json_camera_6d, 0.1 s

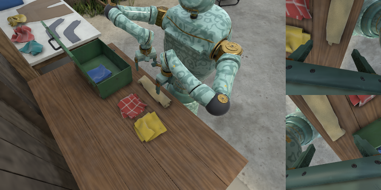R 18 -176 992, 2 59 81, -95 26 -17, 100. L 128 -44 910, 3 59 81, 80 -50 34, 100. Base. Camera 863, -2 -59 -81
{"right": {"position": [0.018, -0.176, 0.992], "rotation": [0.314, 0.761, -0.568, -0.949, 0.264, -0.170], "gripper": 0.100}, "left": {"position": [0.128, -0.044, 0.910], "rotation": [-0.603, -0.632, 0.488, 0.797, -0.501, 0.336], "gripper": 0.100}, "base": [0.000, 0.000, 0.000]}

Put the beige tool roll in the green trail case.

{"right": {"position": [0.019, -0.160, 1.016], "rotation": [0.439, 0.718, -0.540, -0.898, 0.365, -0.245], "gripper": 0.100}, "left": {"position": [0.129, -0.027, 0.932], "rotation": [-0.599, -0.634, 0.489, 0.800, -0.498, 0.335], "gripper": 0.100}, "base": [0.000, 0.000, 0.000]}
